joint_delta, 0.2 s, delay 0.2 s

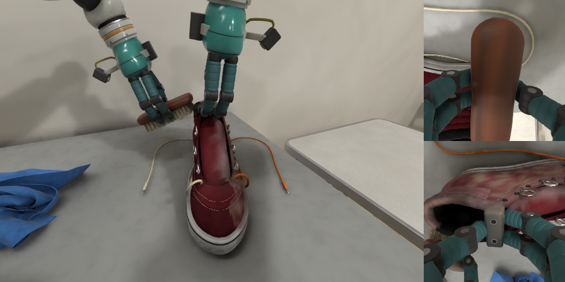R joints 82 46 -64 95 80 -84 -111, 508 -83 949, 15 12 -98, -99 6 -14, 12, tips 0 -14 145, 12 15 146, -12 14 145. L joints 91 23 -74 40 109 -74 -155, 598 2 910, -5 -38 -92, 99 -11 -1, 27, tips 0 22 145, 12 -21 146, -12 -22 145. Torso joints 481. Base. Head -12 30. Camera 196 -19 1061, 85 -18 -50, -21 -98 0

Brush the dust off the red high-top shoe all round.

R500500500501498502499488t500531482i500475488m500476488 L487618489715469519627485t500470485i500524490m500525490
